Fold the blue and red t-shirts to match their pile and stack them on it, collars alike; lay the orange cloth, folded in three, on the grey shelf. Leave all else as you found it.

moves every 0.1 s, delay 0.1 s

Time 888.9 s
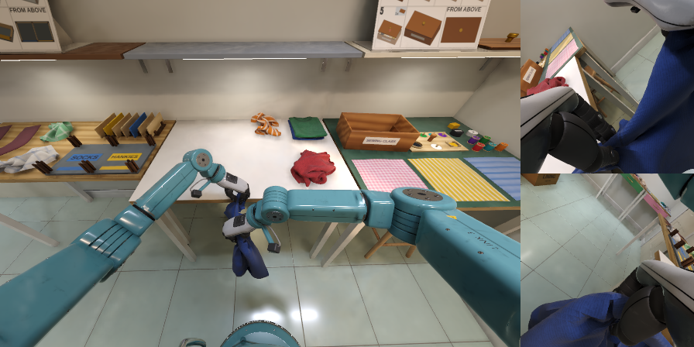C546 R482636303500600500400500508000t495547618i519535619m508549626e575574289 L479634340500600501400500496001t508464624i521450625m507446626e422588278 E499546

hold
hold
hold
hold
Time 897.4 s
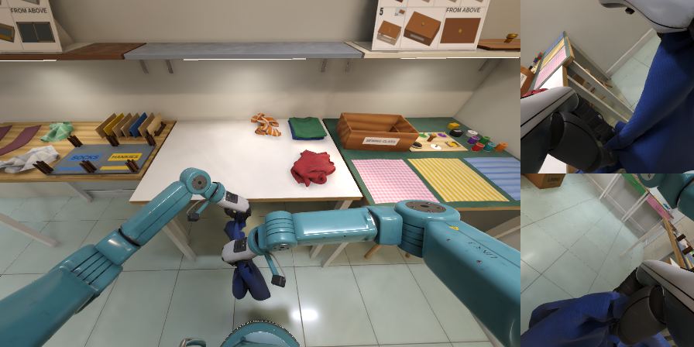C546 R484638287500600500400500508000t495547618i519535619m508549626e579580285 L481638323500600501400500496000t505465624i521452625m507447626e414595268 E499546

hold
hold
hold
R499499490 L501500493
R499499489 L502500491
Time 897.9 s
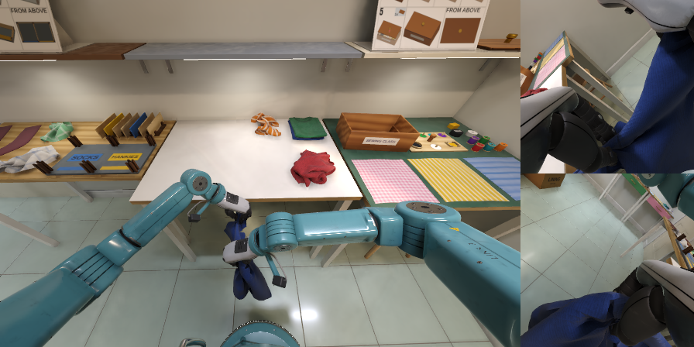C546 R484639287500600500400500508000t495547618i519535619m508549626e579580285 L481638322500600501400500496000t505465624i521452625m507447626e414595268 E499546

R499499489
hold
hold
hold
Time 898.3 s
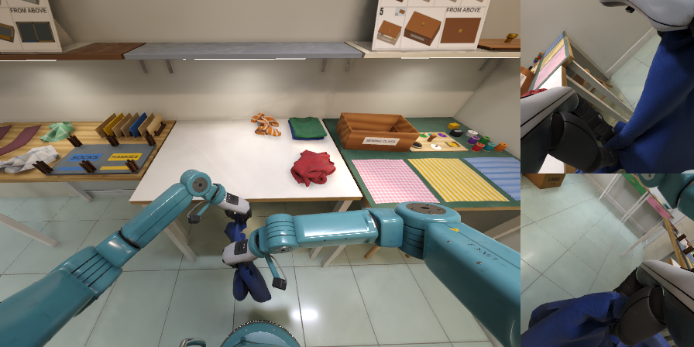C546 R484639286500600500400500508000t495547618i519535619m508549626e579580284 L481638322500600501400500496000t505465624i521452625m507447626e414595267 E499546

R499500489 L501500491
R500500487 L501500489
R500499488 L501501489
L502501490498501500500
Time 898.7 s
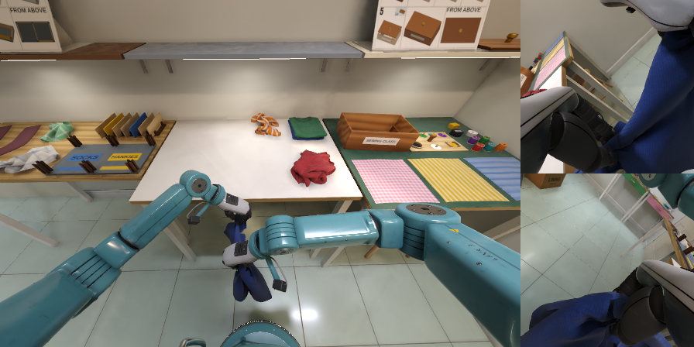C546 R484639285500600500400500508000t495547618i519535619m508549626e580581284 L481638321500600502400500495000t505465624i521452625m507447626e413595267 E499546

hold
hold
hold
hold
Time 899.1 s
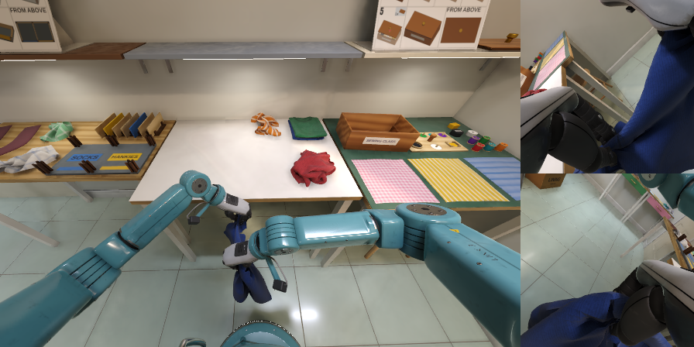C546 R484639285500600500400500508000t495547618i519535619m508549626e580581284 L481638321500600502400500495000t505465624i521452625m507447626e413595267 E499546

hold
hold
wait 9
R499499492 L502501492
R499499493 L501501493
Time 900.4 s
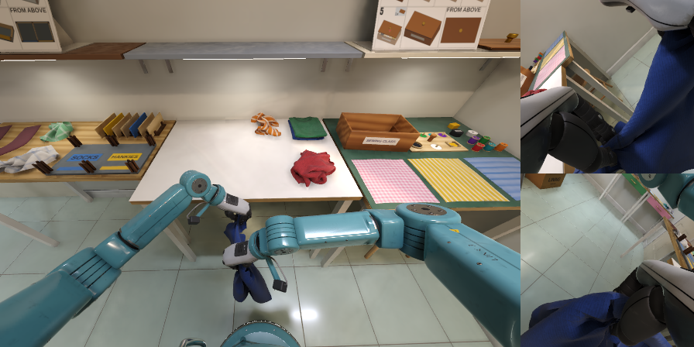C546 R484639285500600500400500508000t495547618i519535619m508549626e580580284 L481638321500600502400500495000t505465624i521452625m507447626e413595267 E499546

L501500493
R498499492
hold
hold
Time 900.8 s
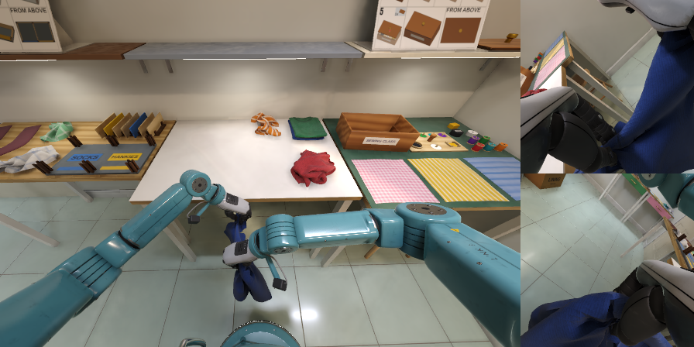C546 R484639286500600500400500508000t495547618i519535619m508549626e579580284 L481638322500600501400500496000t505465624i521452625m507447626e413595267 E499546

R500499491
R503499491 L503501492
R506499492 L505501492
R510499492 L507500493
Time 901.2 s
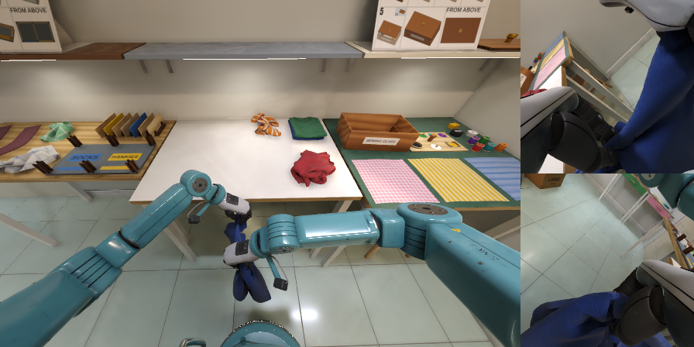C546 R485639286500600500400500508000t495547618i519535619m508549626e581580284 L482638322500600501400500496000t505465624i521452625m507447626e414595267 E499546

R513499493 L507500493
R515499493 L508500493
R515500493 L509500493
R515500494 L509500493
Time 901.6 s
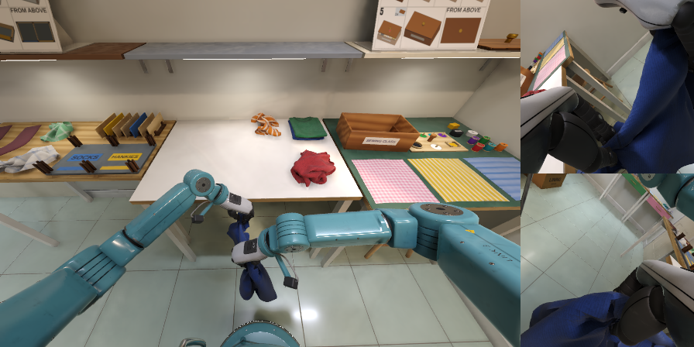C546 R491639287500600500400500508000t495547618i519535619m508549626e587579282 L484638322500600501400500495001t505465624i521452625m507447626e416595268 E499546

R515500494 L509501493
R516500495 L509500494
R515500495t522520493 L509500494
R512500495 L508500494m498511494
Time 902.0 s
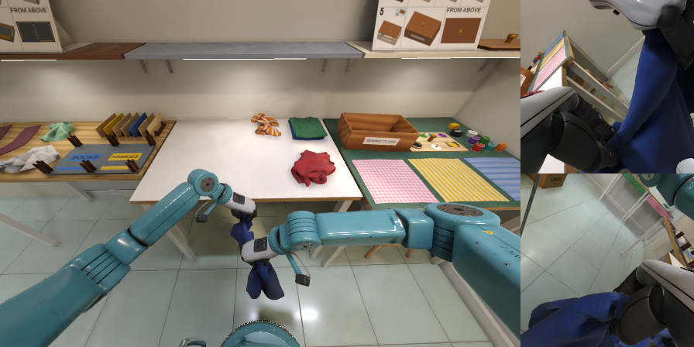C546 R497639288500600500400500508000t495548618i519535619m508549626e592576281 L487638322500600501400500495001t505465624i521452625m507448626e418595269 E499546

R509500495 L507500493
hold
R503500493
hold
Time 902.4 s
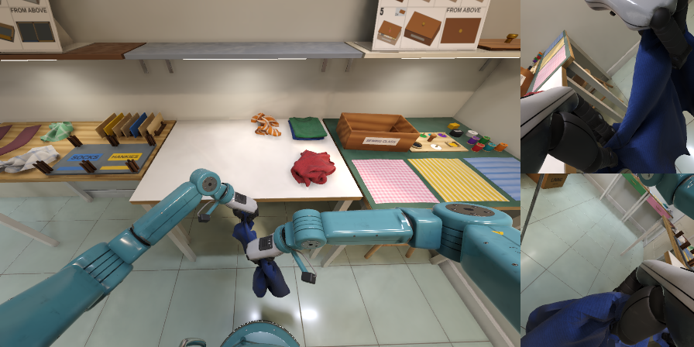C546 R499639288500600500400500508000t495548618i519536619m509550626e594576281 L487638323500600501400500495001t505466624i521452625m506448626e418595269 E499546

hold
R499500491 L502500492
R495499490 L501500492
R491499489 L499500492
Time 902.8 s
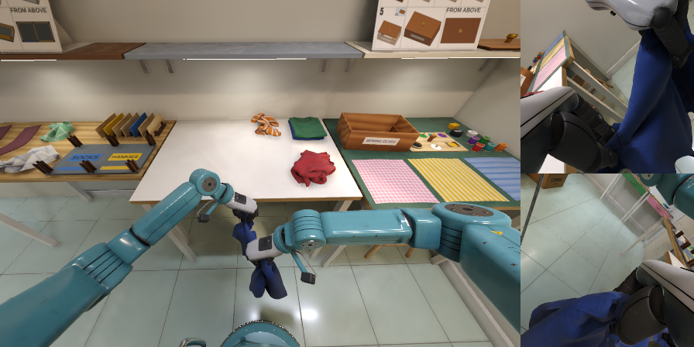C546 R498639288500600500400500508000t495548618i519536619m509550626e593576281 L487638322500600501400500495001t505466624i521452625m506448626e418595269 E499546

R488500489e489504504 L498500491
R486500489 L497500491
R485500489 L497500491
R486500489 L497500491
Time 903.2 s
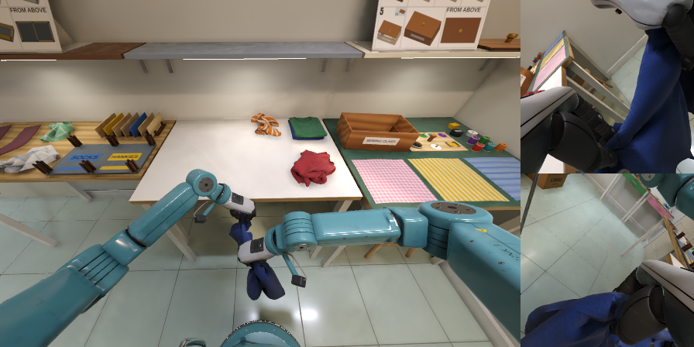C546 R492639287500600500400500508000t495548618i519536619m509550626e587578283 L485638322500600501400500495001t505465624i521452625m506448626e416595268 E499546

R486499490 L496500492
R485499490 L496500492
R484499490 L496500492
R484500490 L496501492
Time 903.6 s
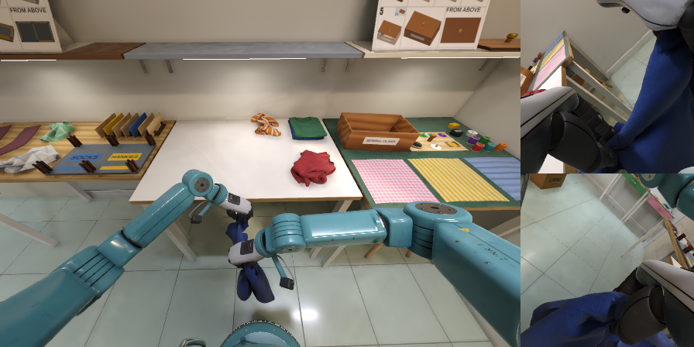C546 R486639286500600500400500508000t495548618i519536619m508550626e581580284 L482638322500600501400500495000t504465624i521452625m506447626e414595267 E499546

R484500491 L496501492
R484499491 L495500492
R484499492 L495500492
R484499492 L495500493
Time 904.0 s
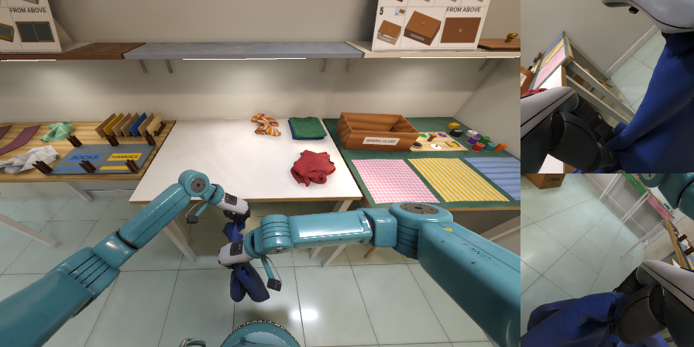C546 R480639286500600500400500508000t495547618i519536619m508550626e575581285 L479638322500600501400500496000t504465624i521453625m506447626e412595267 E499546

R483499492 L495501493
R483498493 L494501493
R483498493 L493500493
R482498494 L493500493
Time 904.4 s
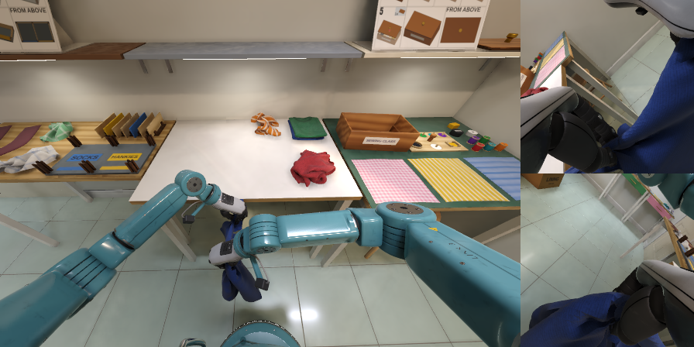C546 R474639286500600500400500508000t495547618i519536619m508549626e569582286 L477638322500600501400500496000t504464624i521454624m506447626e411595266 E499546

R482499493 L494501494
R486499493 L495501494
R489498493 L496501493
hold
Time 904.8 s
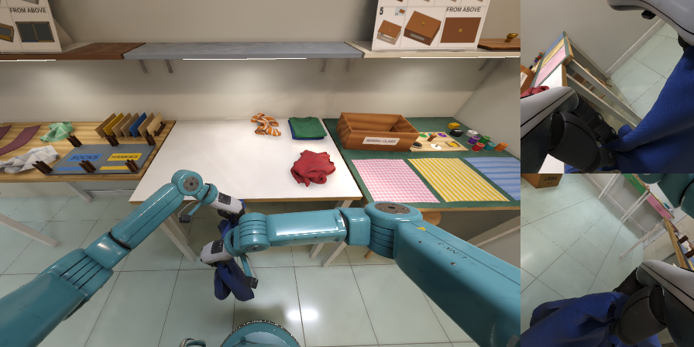C546 R469639287500600500400500508000t495547618i519536619m508549626e564582286 L475638322500600501400500496000t503464624i521455624m506446626e409594266 E499546

hold
hold
R500496490 L500499493
R503494490 L501498493
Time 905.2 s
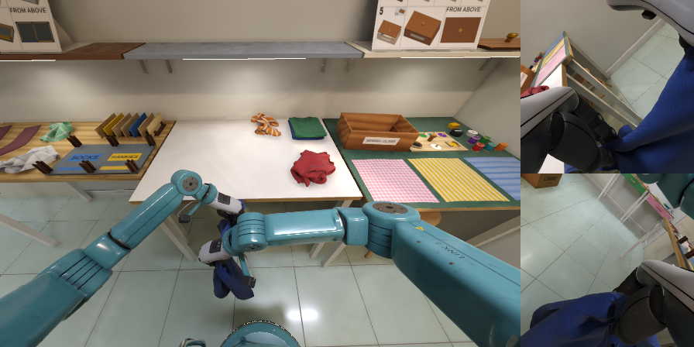C546 R469638287500600500400500509000t495547618i519536619m508549626e564582286 L475638322500600501400500496000t503464624i521455624m506446626e409594266 E499546

R506491490 L503498492
R508489490 L504497492
R509488490 L505496492
R509487490e510492504 L505495492
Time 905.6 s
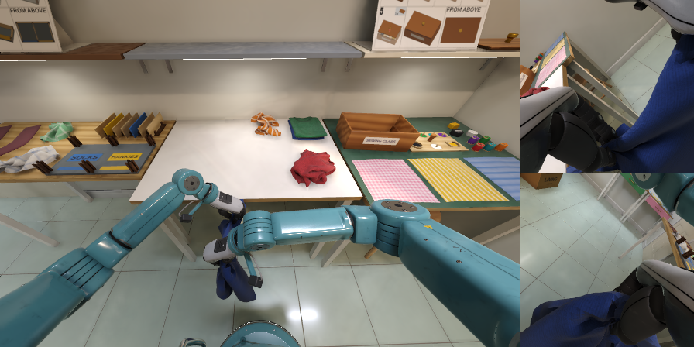C546 R473635286500600500400500508000t495547618i519536619m508549626e569581286 L477636322500600501400500496000t503464624i521455624m506446626e410594266 E499546

R509487491 L505495493
R509487491 L505495493
R510487491 L505495493
R511487492 L506495494
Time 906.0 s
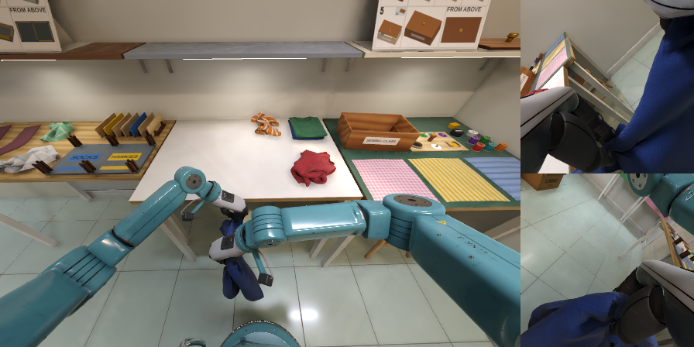C546 R478630286500600500400500508000t495547618i519536619m508549626e574577287 L479634322500600501400500496000t503464624i521455624m506446626e411594267 E499546

R511487493 L506495494
R510487493 L506495494
R508485493 L505494495
R506484494 L504493495m499512494
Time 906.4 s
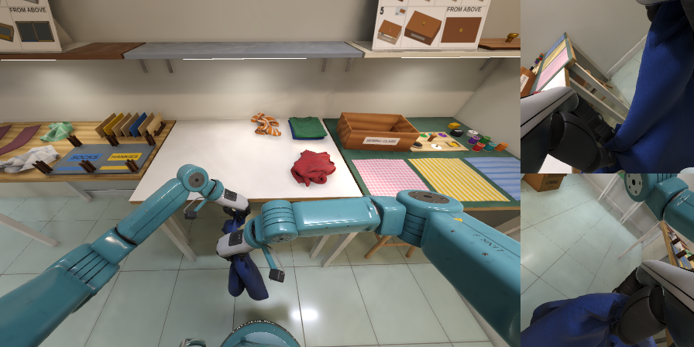C546 R483626287500600500400500508000t495547618i519536619m508549626e579574288 L481633322500600500400500496000t503465624i521455624m506447626e413594268 E499546

R503482494 L503493495
R500481495 L502492496
R498480495 L501491496
R498481496 L501492497
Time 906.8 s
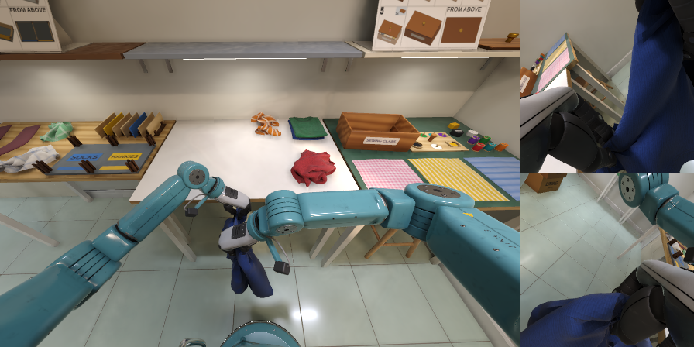C546 R484620289500600499400500508000t495547618i519535619m508549626e580571289 L481630322500600500400500496000t503465624i521455624m505447626e413593270 E499546

R498484495 L501493496
R498487494 L501494496
R498490492
hold
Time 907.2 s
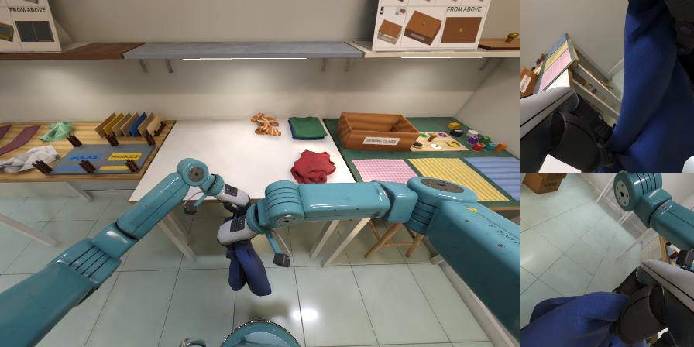C546 R484616290500600499400500508000t496548618i519533618m508550626e580569290 L481629323500600500400500496000t503465624i520455624m505447626e413592270 E499546

Ri499496497 L502496494
hold
hold
hold
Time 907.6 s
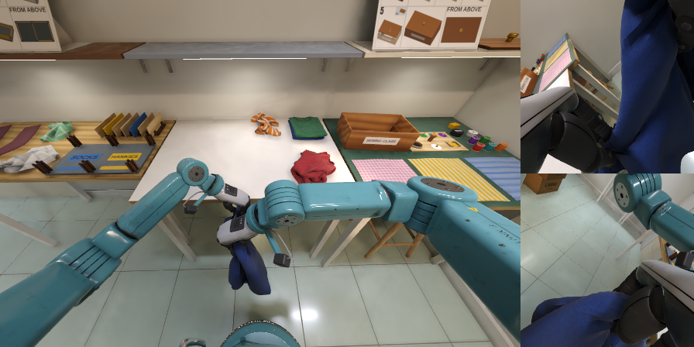C546 R484616290500600499400500508000t496548618i519532617m509550626e580569290 L481629323500600500400500496000t503465624i520455624m505447626e413592270 E499546

Ri500497498
hold
hold
hold
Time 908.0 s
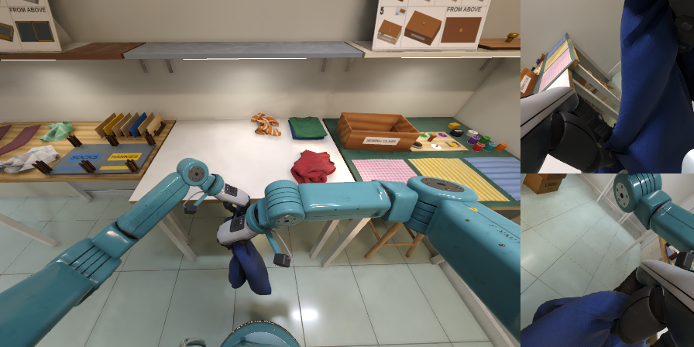C546 R484616290500600500400500508000t496548618i519532617m509550626e580569290 L481629323500600500400500496000t503465624i520455624m505447626e413592270 E499546

hold
Ri499496498
hold
hold
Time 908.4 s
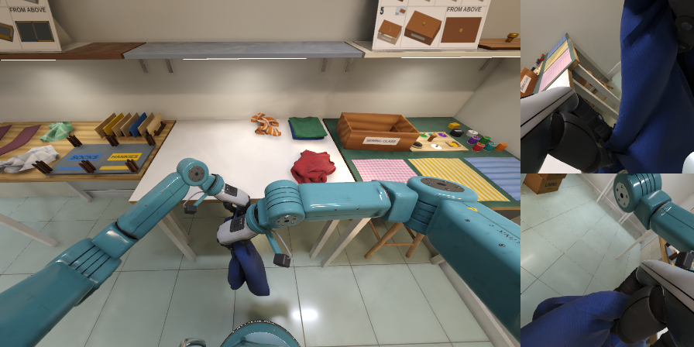C546 R484616290500600500400500508000t496548618i519533618m509550626e580569290 L481629323500600500400500496000t503465624i520455624m505447626e413592270 E499546

hold
hold
hold
hold
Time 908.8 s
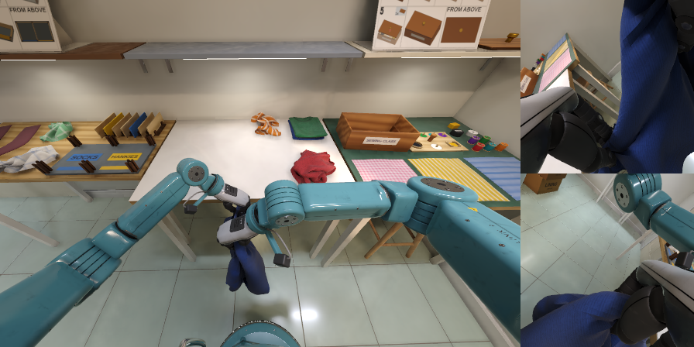C546 R484616290500600500400500508000t496548618i519533618m509550626e580569290 L481629323500600500400500496000t503465624i520455624m505447626e413592270 E499546

hold
hold
hold
hold
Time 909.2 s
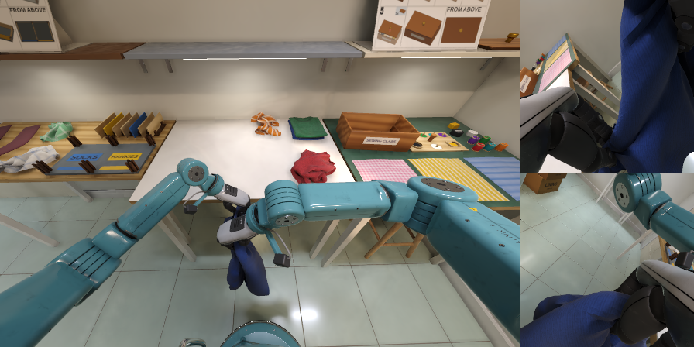C546 R484616290500600500400500508000t496548618i519533618m509550626e580569290 L481629323500600500400500496000t503465624i520455624m505447626e413592270 E499546

hold
hold
hold
hold
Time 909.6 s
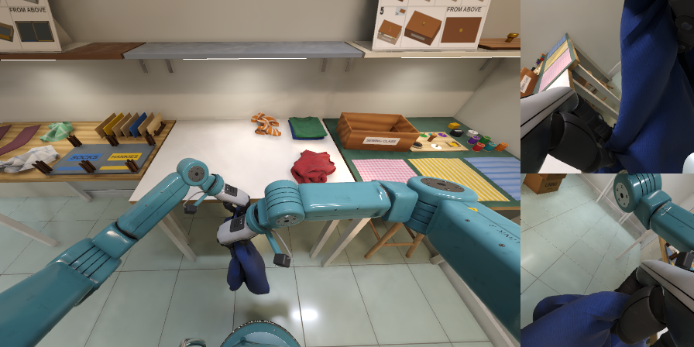C546 R484616290500600500400500508000t496548618i519533618m509550626e580569290 L481629323500600500400500496000t503465624i520455624m505447626e413592270 E499546

hold
hold
hold
hold
